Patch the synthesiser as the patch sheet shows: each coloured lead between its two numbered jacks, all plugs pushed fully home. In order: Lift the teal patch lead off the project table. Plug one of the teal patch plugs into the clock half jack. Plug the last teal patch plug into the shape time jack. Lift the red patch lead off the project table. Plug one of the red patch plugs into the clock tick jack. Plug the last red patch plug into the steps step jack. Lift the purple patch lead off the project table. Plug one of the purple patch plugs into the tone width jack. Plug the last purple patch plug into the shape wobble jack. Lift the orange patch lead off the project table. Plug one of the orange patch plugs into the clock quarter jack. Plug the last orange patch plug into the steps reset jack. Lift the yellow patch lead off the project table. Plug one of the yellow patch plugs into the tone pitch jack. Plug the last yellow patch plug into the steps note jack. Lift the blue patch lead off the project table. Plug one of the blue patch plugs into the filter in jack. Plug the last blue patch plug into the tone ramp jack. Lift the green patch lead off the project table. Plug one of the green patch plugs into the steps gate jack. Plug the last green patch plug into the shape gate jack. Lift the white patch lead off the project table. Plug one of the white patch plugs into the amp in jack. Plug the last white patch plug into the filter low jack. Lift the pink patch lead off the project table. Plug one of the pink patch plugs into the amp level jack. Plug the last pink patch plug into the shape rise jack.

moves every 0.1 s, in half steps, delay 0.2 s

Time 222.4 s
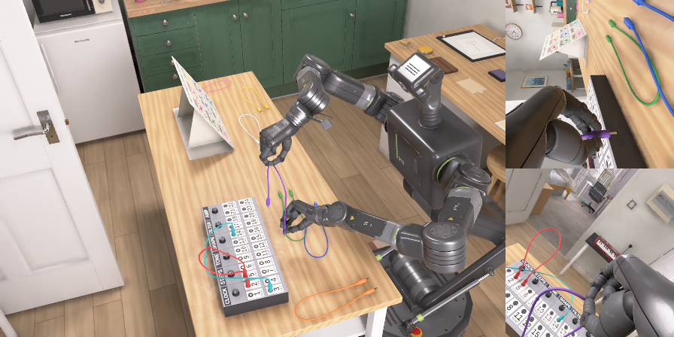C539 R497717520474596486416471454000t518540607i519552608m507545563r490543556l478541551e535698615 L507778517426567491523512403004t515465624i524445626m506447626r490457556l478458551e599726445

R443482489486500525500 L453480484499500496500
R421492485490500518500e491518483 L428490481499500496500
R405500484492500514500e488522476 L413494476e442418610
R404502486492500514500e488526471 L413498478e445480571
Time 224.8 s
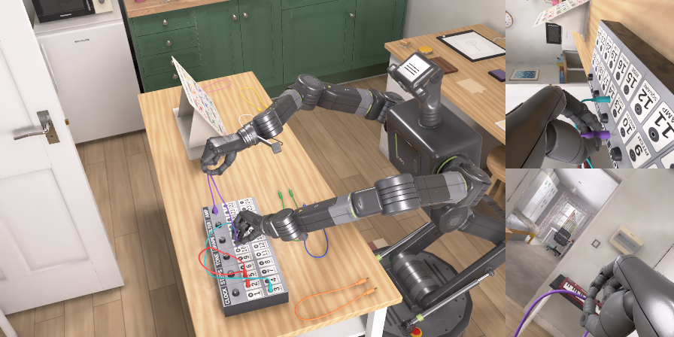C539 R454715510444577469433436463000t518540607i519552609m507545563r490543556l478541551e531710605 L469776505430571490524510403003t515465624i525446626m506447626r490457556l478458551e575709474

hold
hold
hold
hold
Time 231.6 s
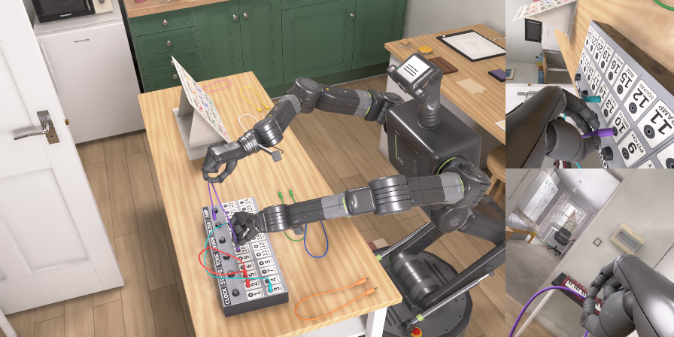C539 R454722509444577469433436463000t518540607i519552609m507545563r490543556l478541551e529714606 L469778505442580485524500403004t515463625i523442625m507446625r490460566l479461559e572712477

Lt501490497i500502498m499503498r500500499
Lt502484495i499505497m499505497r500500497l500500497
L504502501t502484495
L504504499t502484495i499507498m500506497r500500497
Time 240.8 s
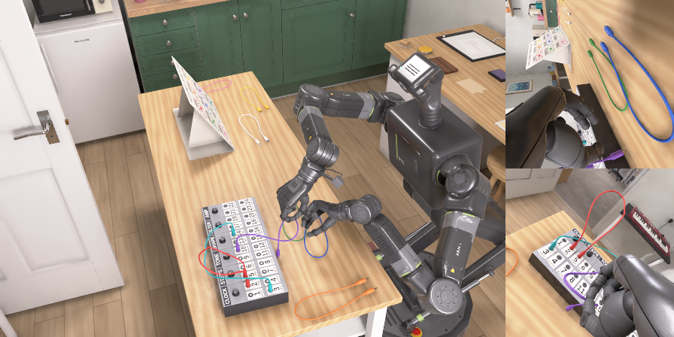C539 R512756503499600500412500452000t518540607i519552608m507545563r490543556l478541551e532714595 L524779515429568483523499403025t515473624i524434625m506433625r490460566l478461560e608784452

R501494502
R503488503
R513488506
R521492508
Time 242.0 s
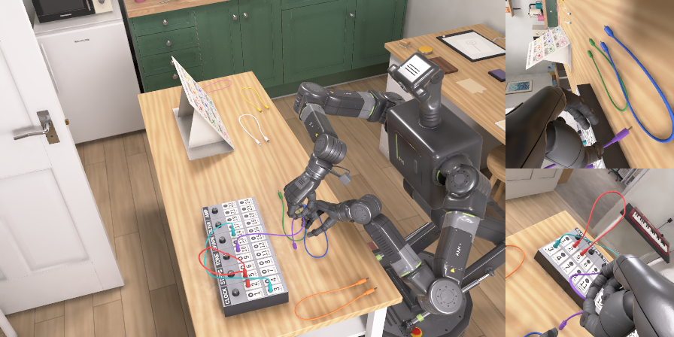C539 R517755504499600500412499452000t518540607i519552608m507545563r490543556l478541551e532712596 L524779515429568483523499403025t515473624i524434625m506433625r490460566l478461560e608784452

R501506502
hold
hold
hold
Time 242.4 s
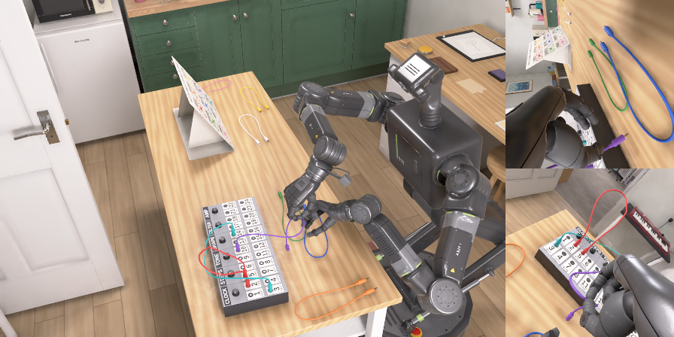C539 R517756504499600500412499452000t518540607i519552608m507545563r490543556l478541551e532712596 L524779515429568483523499403025t515473624i524434625m506433625r490460566l478461560e608784452

hold
L488512499504500501500
L472524496510498503500
L459536492516498503500e513516506
L453540490518500503500
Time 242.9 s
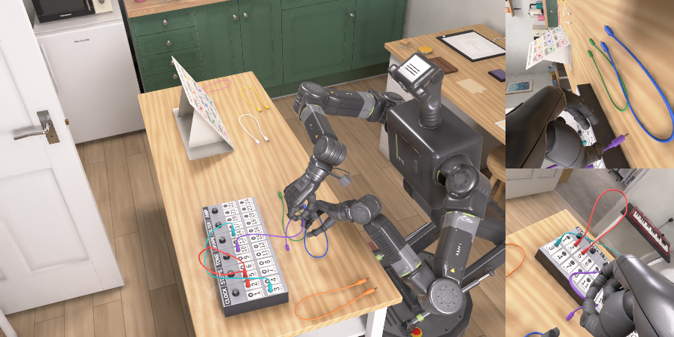C539 R517756504499600500412499452000t518540607i519552608m507545563r490543556l478541551e532713596 L524780515428568483523500403025t515473624i524434625m506433625r490460566l478461560e608785452

L455540491513500504500
L462534495510500503500
L470528497
L475522499501500502500
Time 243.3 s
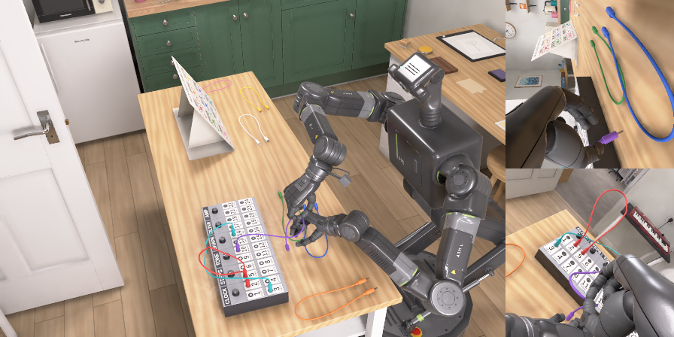C539 R517756504499600500412499453000t518540607i519552608m507545563r490543556l478541551e532712596 L514788513427568490523511403025t515473624i524434625m506433625r490460566l478461560e610789454

L483518501
L489512501
L496508501
hold
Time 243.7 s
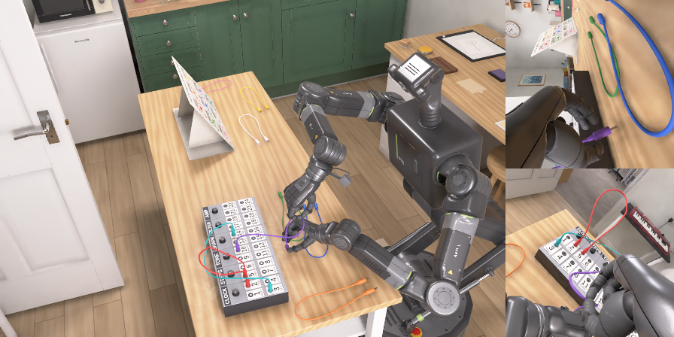C539 R517756504499600500412499452000t518540607i519552608m507545563r490543556l478541551e532712596 L508792512426567492523514404025t515473624i524434625m506433625r490460566l478461560e609791456

hold
L501500502
Lt500499500i500502500m500502500
Lt500497500i500504500m500504500
Lm500504500
Lt500497500i500504500m500504500
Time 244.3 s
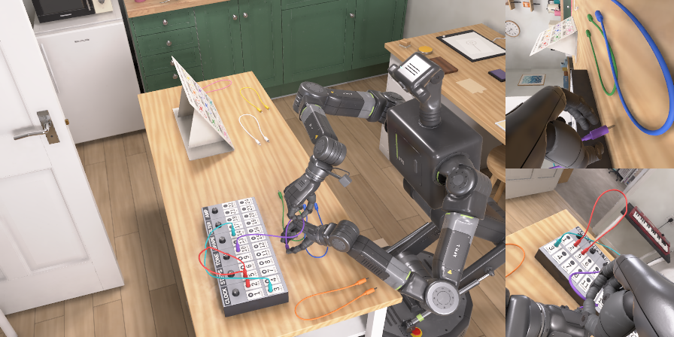C539 R517756504499600500412499452000t518540607i519552608m507545563r490543556l478541551e532712596 L508793512426567492523514404023t515473624i524434625m506434625r490460566l478461560e609791457

Lt500497500i500504500m500504500
Lt500497500i500504500m500504500
Lt500497500i500504500m500504500
Lt500497500i500505500m500504500
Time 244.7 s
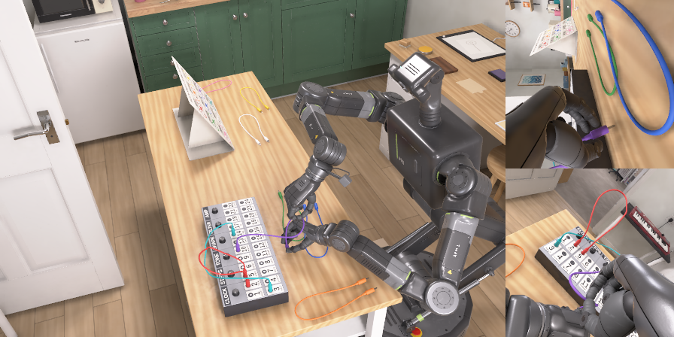C539 R517756504499600500412499452000t518540607i519552608m507545563r490543556l478541551e532712596 L508793512426567492523514404014t515469624i524440625m506439625r490460566l478461560e609791457

Lt500497500i500505500m500504500
Lt500501500i500499500m500505500
Li500499499m500505500
Lm500505500
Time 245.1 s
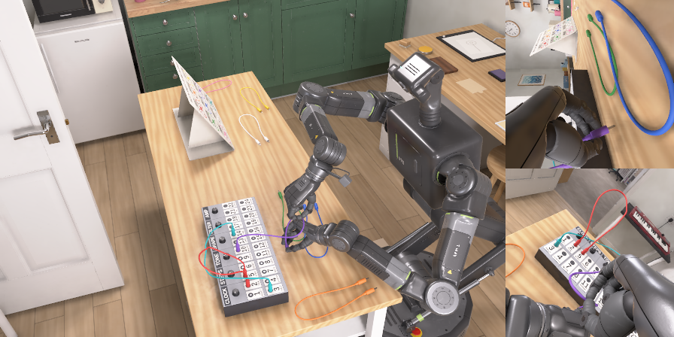C539 R517756504499600500412499452000t518540607i519552608m507545563r490543556l478541551e532712596 L508793512426567492523514404009t515467624i524443626m506443625r490460566l478461560e609791457

Lt500495499i499504499m500500499
Lt501489497i499506499m500500498r500499498l501500498
Lt501490498m500500499r500500497
Lt501493498m500502499l501500497
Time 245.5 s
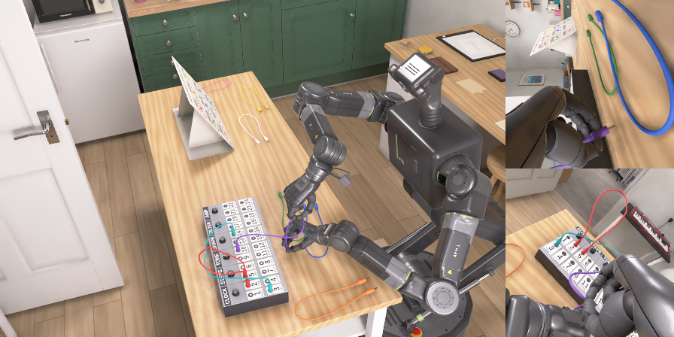C539 R517756504499600500412499452000t518540607i519552608m507545563r490543556l478541551e532712596 L508793512426567492523514404009t515469624i524442625m506447626r490460566l478461560e609791457

Lt501493498i499506498m500504498r500500497
Lt501492498i499507498m500505498r500500497l501500497
hold
R501498504 L501498502t501491498m499504498r500500497l500500498
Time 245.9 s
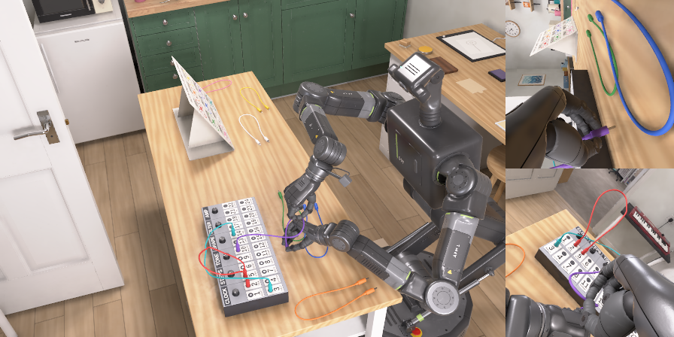C539 R517756504499600500412499452000t518540607i519552608m507545563r490543556l478541551e532712596 L508793512426567492523514404006t515466624i524443625m506446625r490460563l479461557e609791457

R490482514 L499478510498500501500m499503498l500500498
R474462526 L496454522493500504500
R456446541 L492434539488500507500t501490497m500504499r500499498l500499498
R446440555 L487430550485498508500
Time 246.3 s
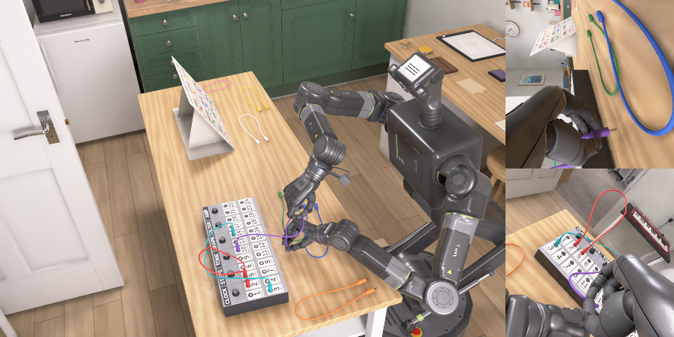C539 R517755505499600500412499452000t518540607i519552608m507545563r490543556l478541551e532712596 L508792512426567491523513404005t515466624i524444625m506447624r490460559l479461554e608791457

R437444565499500498500 L480436559487498509500e428472531
R431456565 L472450559488500507500r500499499l500499499
R420470551e495500530 L457466546488500507500
R411482534e498504508 L445476532488500507500
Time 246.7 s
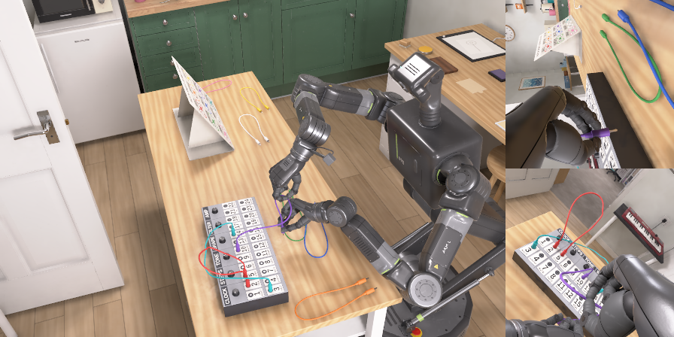C539 R506743515500600500412500452000t518540607i519551608m507545563r490543556l478541551e531709605 L504778521423562485523506403005t514465624i524444626m506447625r490459558l478460552e596786461

R402494515e499510481 L432488511490500505500i498506498r500499499l500499499
R400504500e500518456 L425498499493500504500t502489496i498507497m500505497
R404512492e504518443 L426506491494500505500t502487496i498508497r499499499
R419516493 L438514492494500505500m499506497r499499499
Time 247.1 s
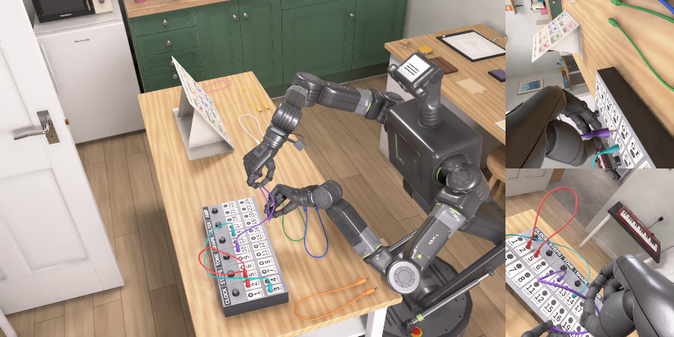C539 R487739522501600500412501452000t518540607i519551608m507545563r490543556l478541551e530710608 L493772527421558480523498403005t514465624i524444626m506447625r490458557l478459552e584781469

R453520497 L464520496
R485522500 L487520500
R502514501 Lt502489497i498507498m500504498
Lt502491497i498506498
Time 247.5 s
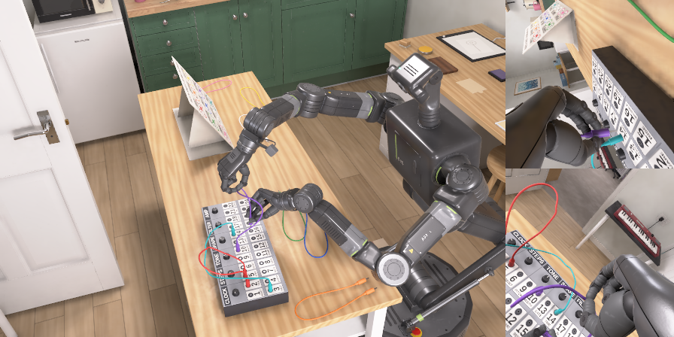C539 R470742520502600500412501452000t518540607i519551608m507545563r490543556l478541551e531714597 L479774525420555477524495403004t514464624i524444625m506447625r490457556l478458551e579779473

Li498507498
hold
hold
L502502501
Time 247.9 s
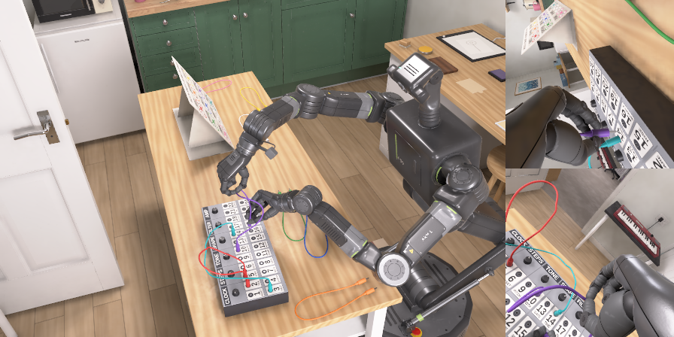C539 R470743520501600500412500452000t518540607i519551608m507545563r490543556l478541551e531715598 L479776526419555478524495403004t515464624i524443626m506448625r490457556l478458551e579780473

R504502501 L502502499507500498500
R504504501 L502502499521500494500
R504506501 L501504496530500490500
R502508501 L501506496533500489500
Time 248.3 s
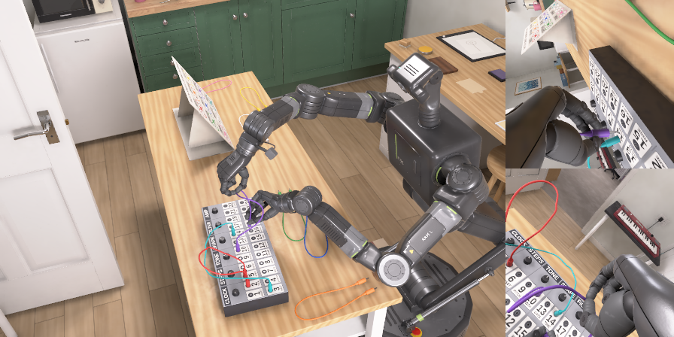C539 R470743520501600500412500452000t518540607i519551608m507545563r490543556l478541551e531715598 L479776525420556479524497403004t515464624i524444626m506448625r490457556l478458551e579780473

R502506501 L501502496526500491500
L502502499514500496500
L502500501
hold
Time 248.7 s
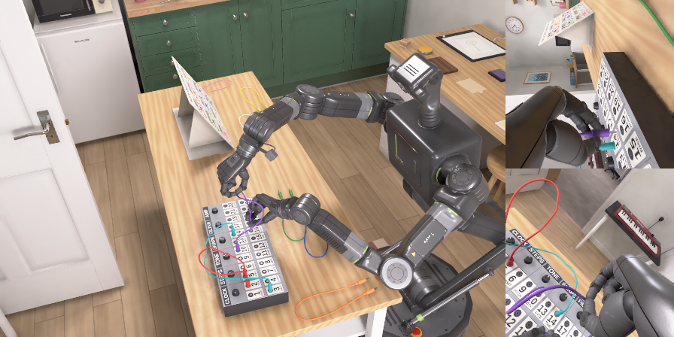C539 R470744520501600500412500453000t518540607i519551608m507545563r490543556l478541551e530716598 L480777525424564491524515404004t515464624i524444626m506448625r490457556l478458551e581782473

L501500502500500500500
R504504501 L499500502499500498500
R501508502 L499502502500500494500
R501512504 L499502502498500491500
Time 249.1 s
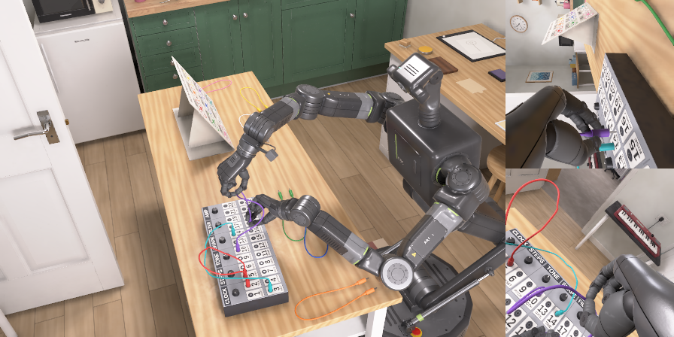C539 R470744520500600500412500452000t518540607i519551608m507545563r490543556l478541551e530716598 L480777525424565492524517405004t515464624i524444626m506448625r490457556l478458551e581783473

R501514504 L499506502498500491500
R501512502 L501506502
R502512501 L501510502499500498500
R504512501 L502512501
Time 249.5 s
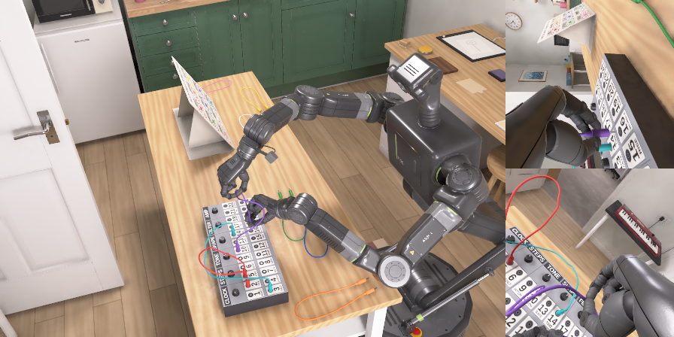C539 R470747520500600500412500452000t518540607i519551608m507545563r490543556l478541551e530717599 L479778525428569492525515404004t515464624i524444626m506448625r490457556l478458551e580781474

R504514501 L502512501
R501514502 L502514501
R502512501 L502514501
L502512501
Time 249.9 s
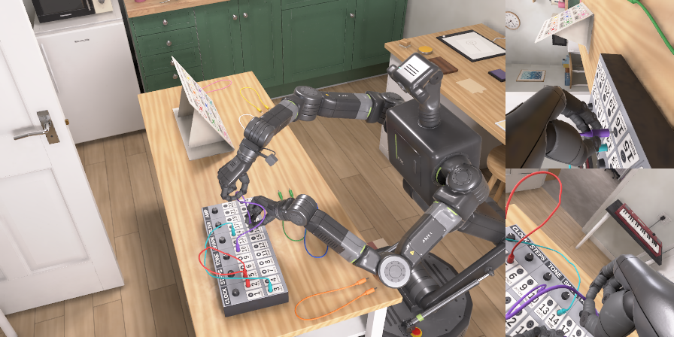C539 R470749520501600500412500452000t518540607i519551608m507545563r490543556l478541551e529718599 L479780525428569492525515404003t515464624i524444626m506448625r490457556l478458551e580781474

Lt502489497i498508497m500504498
Lt502487497i498509497m500505498
Lt502487496
hold
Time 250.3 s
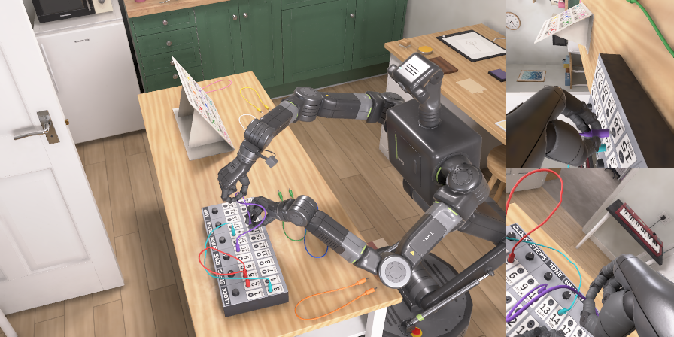C539 R470750520500600500412500452000t518540607i519551608m507545563r490543556l478541551e529719599 L479780525428569492525515404003t514464624i524444626m506448624r490457556l478458551e580782474

R503504503 L500506500t503486496i498510497m500507497
hold
R501506502
L502506501
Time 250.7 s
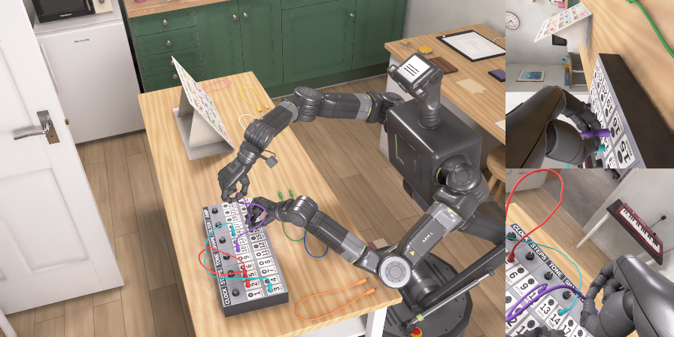C539 R470750520501600500412500452000t518540607i519551608m507545563r490543556l478541551e529719600 L479781525428569492525515404003t514464624i524444626m506447625r490457556l478458551e580782474

R502506501
L504508501t502485495i498511496m499508497
R504506501 L502508501
hold
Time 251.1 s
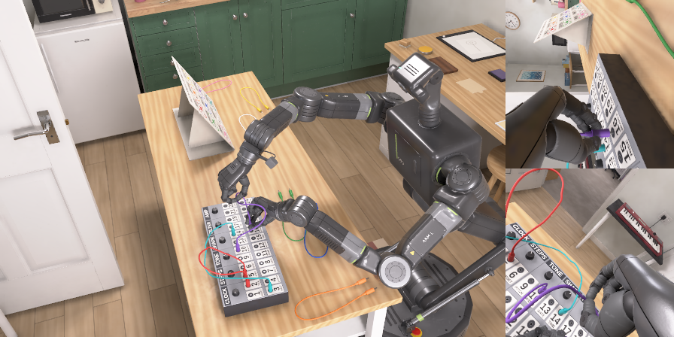C539 R470751520500600500412500452000t518540607i519551608m507545563r490543556l478541551e529719600 L479781525428569492525515404003t514464624i524444626m507448625r490457556l478458551e580782474

R501502502
L502508501
hold
hold
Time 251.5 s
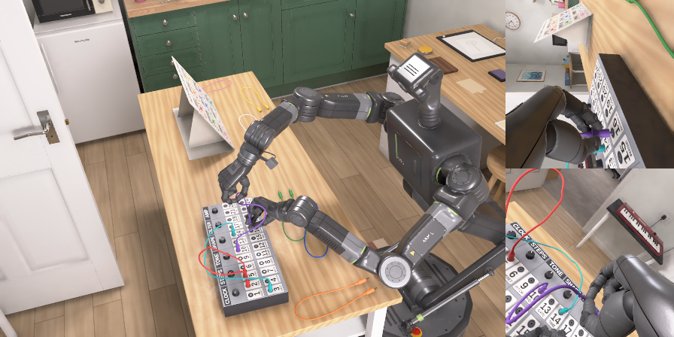C539 R470751520500600500412500453000t518540607i519551608m507545563r490543556l478541551e529719600 L479781525428569492525515404002t514464624i525445626m506448626r490457556l478458551e580782474

hold
L502504501m499507496
L502502501t502489496i497506497m499503497r500501502l500501501
Lt501498499i499499499m500496499r500502506l501502505
L500500500499500498500t501503500i499493500m500491500r500502509
L500494500495502490500t501505500i500495499m501491500
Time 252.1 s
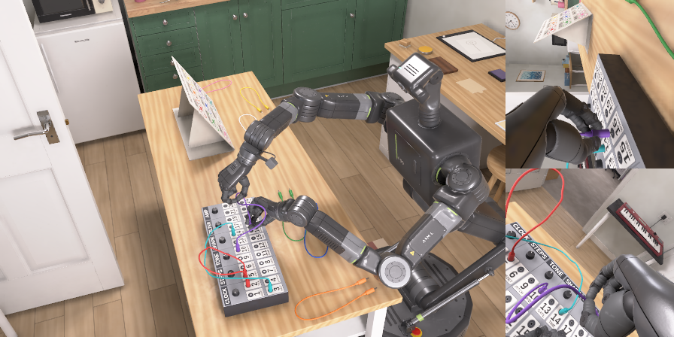C539 R469752520501600500412500452000t518540607i519551608m507545563r490543556l478541551e529719600 L479781525428569492525515404003t514464624i525444626m506448625r490458557l478458551e580782474

L499490502489504482500i499496499m501492500r500500506l500500502
L497486503486504477500m500497500r500500504l500500502
L497488503486504477500i499499500r501500504
L499490502490502485500t500500501l500500502
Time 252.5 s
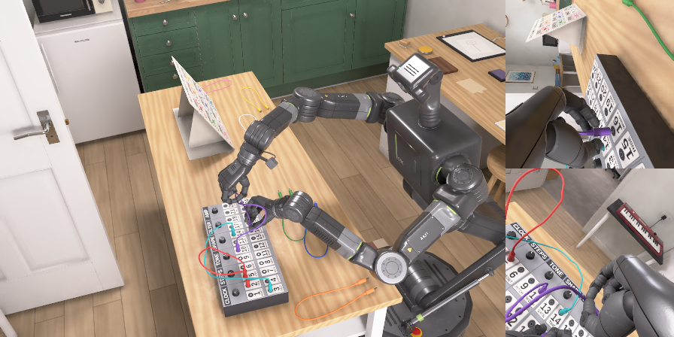C539 R470751520500600500412500452000t518540607i519551608m507545563r490543556l478541551e529719600 L479780525435575489524507403015t515468624i524439625m507438625r490460565l478460556e577778475

Lm500501500
Lt500499500l501501502
Lr500500498
hold
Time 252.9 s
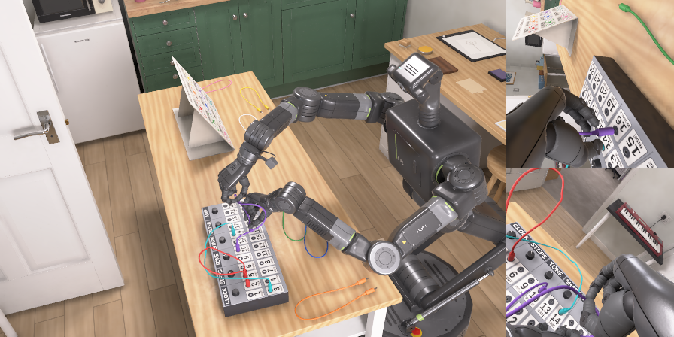C539 R470751520500600500412500452000t518540607i519551608m507545563r490543556l478541551e529719600 L479778525442580486524500403015t515468625i523438625m506438625r491460569l478460559e572771477

L502502501
hold
Lt500496500i500504500m500504500
hold
Lt500496500i500504500m500505500
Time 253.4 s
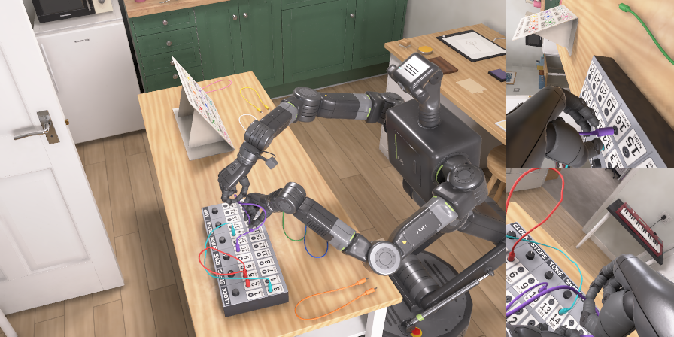C539 R470751520501600500412500452000t518540607i519551608m507545563r490543556l478541551e529719600 L479778525442580486524500403013t515467624i523438625m506439625r491460567l479461560e572771477

L501502502t500496500i500505500m500505500
Lt500496500i500505500m500505500
Lt500498500i501500500m500505500
Lt500501500i500499500m500505500
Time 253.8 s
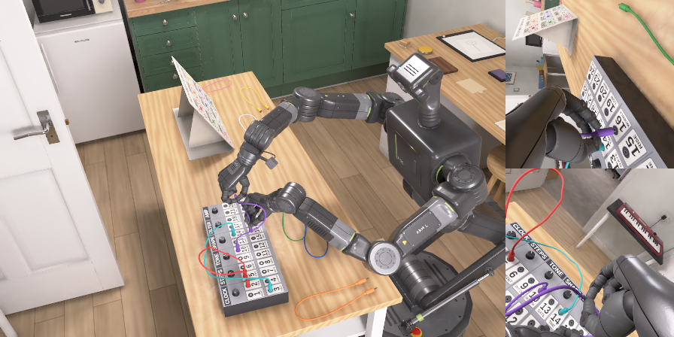C539 R470751520501600500412500452000t518540607i519551608m507545563r490543556l478541551e529719600 L479778525442580486524500403005t515463625i524443626m506445625r491460567l479461560e572771477

Lm500505500
Lt501494498i499504499m500502499r499500499
L502502501t501486496i499508498m499504497r499500497l500500498
L502504499t501485496
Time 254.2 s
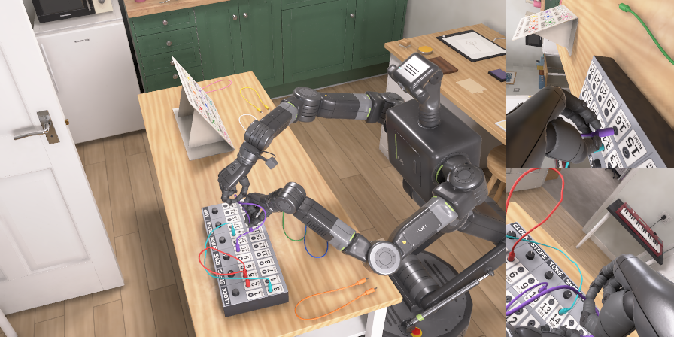C539 R469751520501600500412500452000t518540607i519551608m507545563r490543556l478541551e529719600 L479778525442580486524500403003t515464625i524442626m506450626r490460567l479461560e572771477

L503506497t501485495i498509497m500504497r500500497l501500497
L503512497t502485494i498510496m500504497r500500497l501499497
L503516497t502483494i497511496m500506497r500500497
L502522494t503481493i497512496m499506497r500500497l500500498
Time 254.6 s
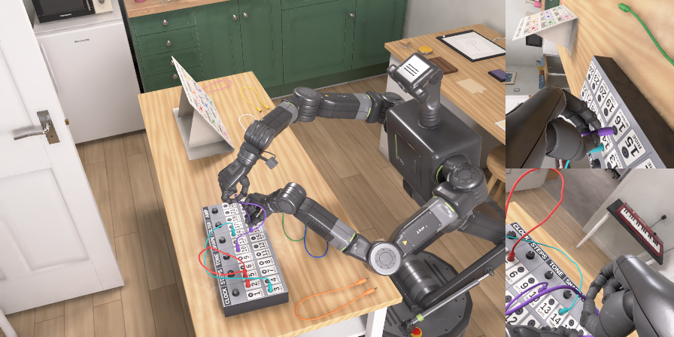C539 R470751520500600500412500452000t518540607i519551608m507545563r490543556l478541551e529719600 L479779525442580486524500403000t514460624i524443626m506450624r490460564l479461557e573772477

L502526494t503479491i497513495m499507496r500500497l500500498
L501530496l500500498
L499534498r500499497l500499498
L499536498m500506497l500499498
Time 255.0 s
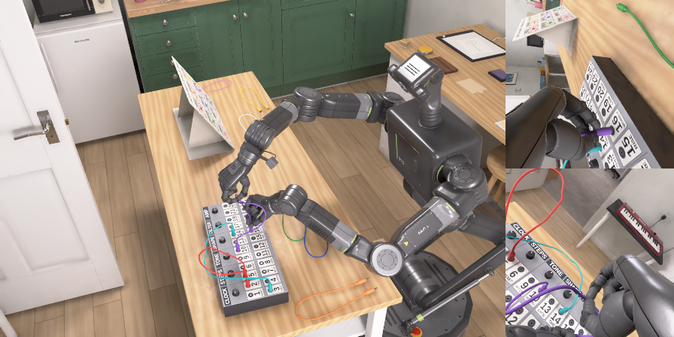C539 R470751520500600500412500452000t518540607i519551608m507545563r490543556l478541551e529719600 L480780525441579487523501403000t512459624i524443626m505452623r490460560l479460554e573773476

L501532496
Lt506480492r500499498l500499498
hold
hold
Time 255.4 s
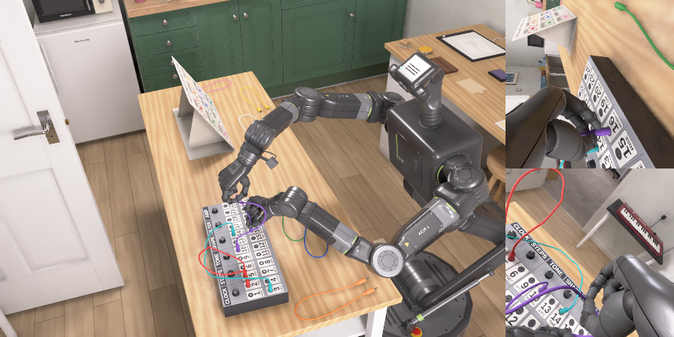C539 R470751520500600500412500452000t518540607i519551608m507545563r490543556l478541551e529720600 L479781525440579487524501403000t511459623i524443626m505451623r490459558l478459552e574774476

R500502500i505481484 L499516496t506481493r500499499
Rt502512493i503490492m500500502r500499502l500499501 L499504496t506489495i498508497m500501498r500500501l500501501
R502502501t499493502i498511501m500499504r500499503l501498506 L501502498t505503500i499498499m501490501r500501506l501501503
Rt498478503i497525502m500499510r500498508l501498505 L501500498t504513501i500492499m501484501l501502507
Rt498474503i497526502m500499506r500499505 L506494500t503515501i500492499m501483502l501501505
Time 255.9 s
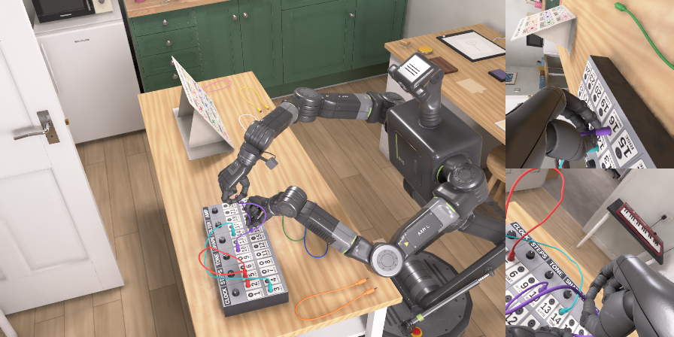C539 R469752520501600500412500452000t518540607i519552608m507545563r490543556l478541551e529720600 L479781525441580486523501403000t511459623i525442626m506451624r490458556l478459551e573773476

R505500504i497521501m500500506l500500502 L510486501t502514501i499492500m500488501r500500503
Rt499490499i499509500m500500504r500500502l500500502 L515480505t500506501i499497501m500496501r500500502l500500502
R505500504t500497499 L519480506t500501500r500500502
R505494504r500500502l500500502 L535476508t500498500i500501500r500500502l500500502
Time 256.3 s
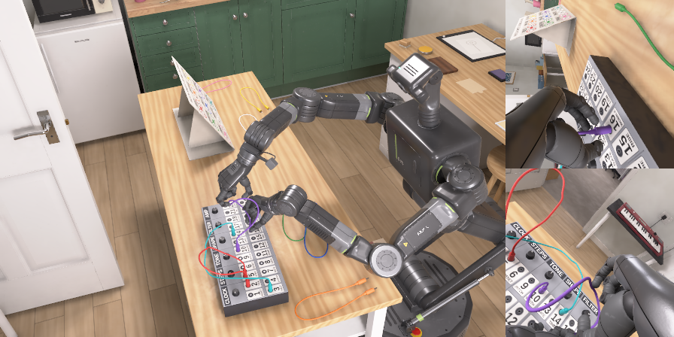C539 R470752520500600500412500452029t516516610i516578610m507543571r490541562l479539556e528720600 L480780524442580486524500403023t515472624i524434625m507434625r490459562l479460557e573773476

R507490504r500500502 L553472511m500501500r500500502
R509486505l501500502 L563470512e516494475
R509486505 L565472513l500501501
R508486502 L563472512
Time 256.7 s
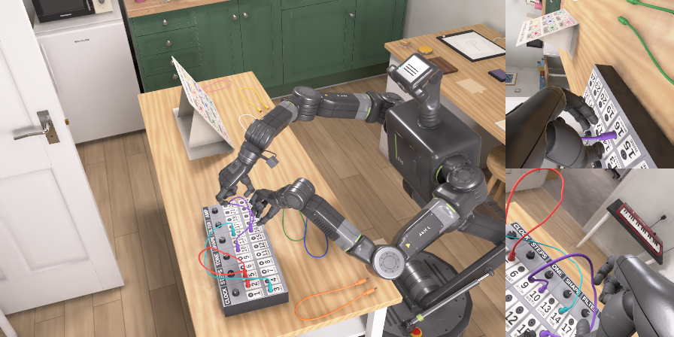C539 R470751520500600500412500452034t516513609i515581610m507543575r490541565l478539559e528719601 L487774526442580486524500403025t515473624i524434625m506433626r490459565l479460559e575772473

R508488502 L559474513
R513476500 L545480509
R519462499 L529488507
R526450495 L515496505
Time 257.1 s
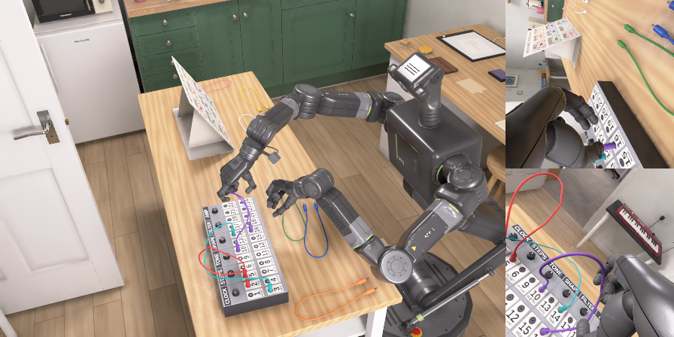C539 R472747521500600500412500452034t516513609i515581610m507543575r490541566l479539560e529717601 L500768529441580486524500403024t515473624i524434625m506434626r490459566l478461560e578771469

R529442494
R536440492502500501500
R538438492
R534434498e524458482
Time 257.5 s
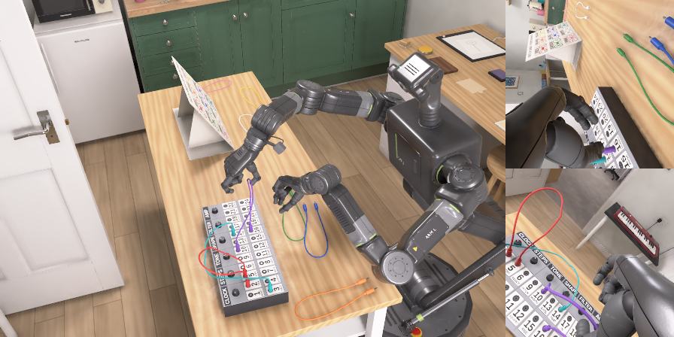C539 R476737520500600500412500452034t516513609i515581610m507543575r490541566l479539560e531712600 L503766530442580486524500403024t515473624i524434625m506434626r490459566l478461560e579771468

R524436505 L502500501
R513458506
R505486504
hold
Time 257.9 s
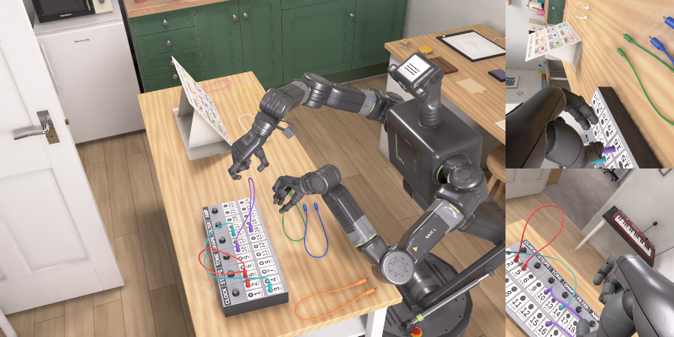C539 R482723519500600500412500453034t516513609i515581610m507543575r490541566l479539560e535704598 L503766530442580486524500403024t515473624i524434625m506434626r490459566l478461560e579771468

hold
hold
hold
hold
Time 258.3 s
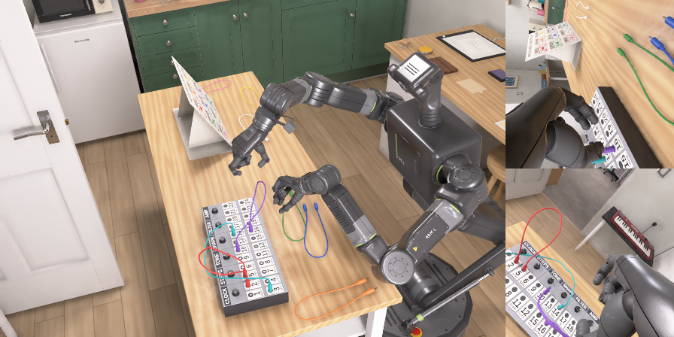C539 R482722519500600501412500452034t516513609i515581610m507543575r490541566l479539560e536703597 L503766529442580486524500403024t515473624i524434625m506434626r490459566l478461560e579771468

hold
hold
R503502503
hold
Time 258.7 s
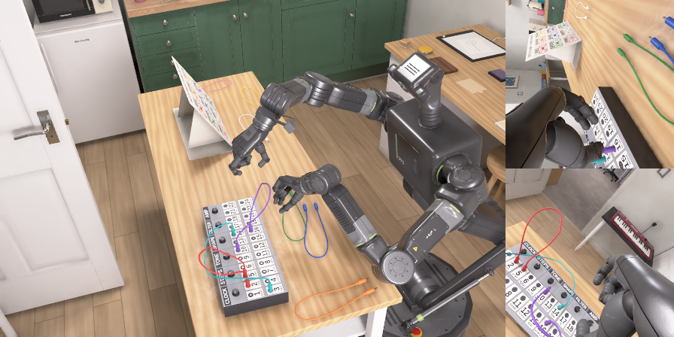C539 R483721519500600500412500452034t516513609i515581610m507543575r490541566l479539560e536703597 L503766529442580486524500403024t515473624i524434625m506434626r490459566l478461560e579771468

L501500502499502502500
L501496502501506502500e500492494
L503492503501510504500e501486488
L503488503503512505500e504484487
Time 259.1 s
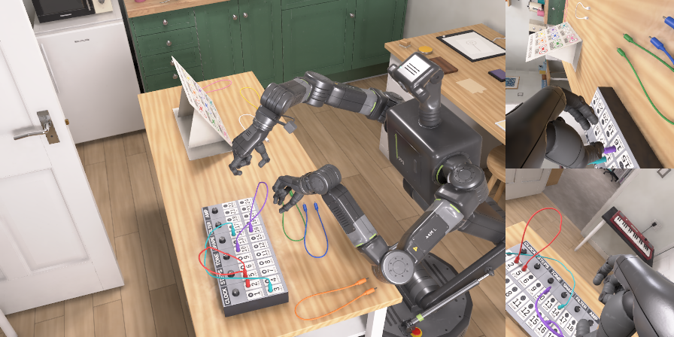C539 R483722519500600500412500453034t516513609i515581610m507543575r490541566l479539560e536703597 L503766530441580486523500403024t515473624i524434625m506434626r490459566l478461560e579771468

L505486504502514507500e505484485
L504482501503518509500e508480481
L506476502505520512500e509478478
L506468502507520512500e512474474
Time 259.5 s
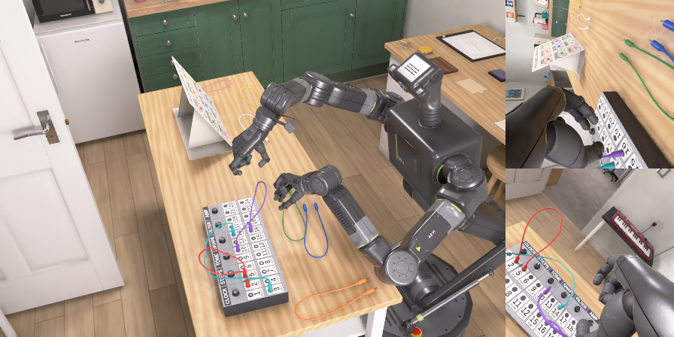C539 R483722519500600500412500453034t516513609i515581610m507543575r490541566l479539560e536703597 L504763530437577493513502401024t515473624i524434625m506434626r490459566l478461560e580768465

L506468502509522513500e512472472
L505458497510522515500e517468470
L508452494513520520500e520468468
L509442492516520524500e525466466
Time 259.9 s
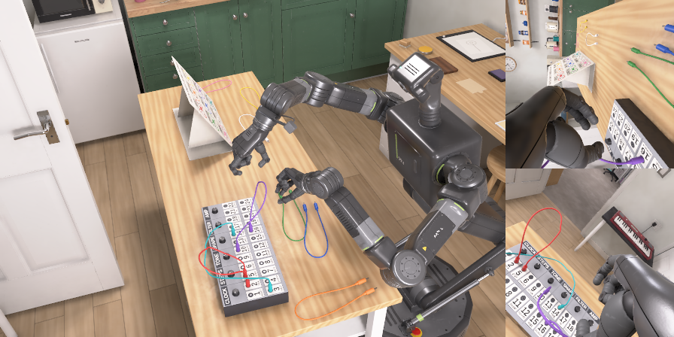C539 R483722519500600501412500453034t516513609i515581610m507543575r490541566l479539560e536704597 L504755530429570509496509400024t515473624i524434625m506434626r490459566l478461560e583762458

L506436487518518524500e527464466
L504424480521514527500e529460467
L504418472523508530500e533462466
L501410461524504530500e537462465
